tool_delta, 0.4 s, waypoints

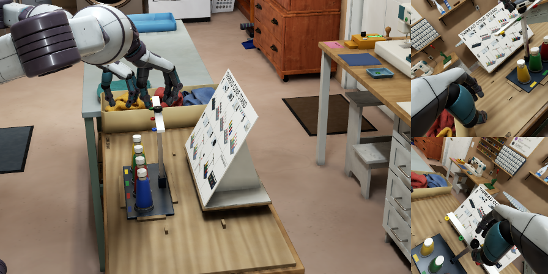R -151 663 1741, 0 100 0, 86 0 52, 41, tips 21 28 153, 34 89 155, 9 89 155. L -306 785 2053, 0 100 -1, -100 1 6, 36, tips 22 -30 154, 34 -86 155, 9 -86 155. Base. Camera 971, -1 41 91, 100 2 0

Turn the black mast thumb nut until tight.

R467451459501500500499t500500500i500499500m500500500 L500501500500500500501t500500500i500499500m500500500
